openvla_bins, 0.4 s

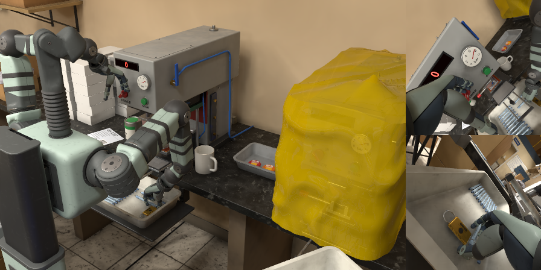R -196 279 1681, -2 89 46, -83 -27 48, 28, tips 13 11 105, 13 67 105, 5 36 63, -8 34 56. L -300 -145 1489, 0 89 45, -60 36 -72, 81, tips 13 10 103, 18 -89 104, 3 -89 105, -11 -90 102. Camera 1028, 0 -89 -45

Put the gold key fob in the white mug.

128 131 130 128 125 127 74 128 130 128 128 126 128 128 128 128 128 128 127 128 128 128 128 128 128 255 128 128 128 128 128 128 128 128 128 128 128 128
